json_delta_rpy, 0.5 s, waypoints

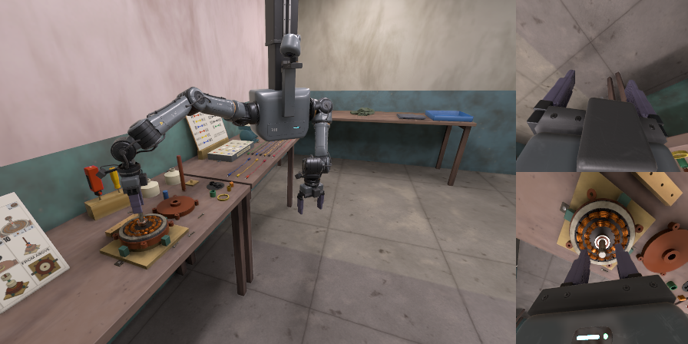R 466 -739 955, 0 -1 -100, -100 -3 0, 47. L 462 -45 796, 0 0 -100, 7 -100 0, 94. Base. Camera 1299 -554 1374, -88 28 -38, 31 95 -3

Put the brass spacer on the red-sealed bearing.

{"right": {"position": {"x": -0.1, "y": 0.4, "z": 81.9}, "rotation": {"roll": 0.1, "pitch": 0.2, "yaw": 0.0}}, "left": {"position": {"x": -0.4, "y": 0.4, "z": 71.0}}, "base": {"forward": 0.0, "left": 1.2, "turn_left": 0.0}}
